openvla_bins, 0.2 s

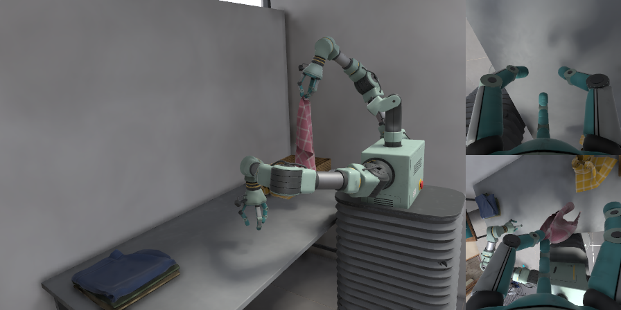R 336 -285 1600, -37 90 21, 92 33 18, 62, tips 0 -6 145, 86 50 138, -9 8 145. L 95 276 1371, 9 97 23, -95 0 33, 56, tips 0 36 147, 31 -18 146, -31 -18 147. Base. Camera 1492, -8 -97 -24

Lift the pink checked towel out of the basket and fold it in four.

128 128 128 128 128 128 85 128 128 128 128 128 128 128 128 128 128 128 128 128 128 128 101 128 128 128 128 128 128 128 128 128 128 128 128
